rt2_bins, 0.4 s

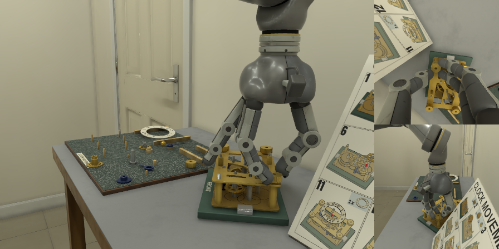R 615 -70 90, 1 0 -100, -86 51 -1, 9, tips 0 -19 174, 30 12 178, 0 13 178, -30 102 174. Base. Camera 267 -438 267, 45 86 -22, 89 -46 1

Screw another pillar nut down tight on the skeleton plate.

0 126 129 128 129 128 181 200 128 119 130 128 139 129 128 138 128 128 138 121 128 128 128
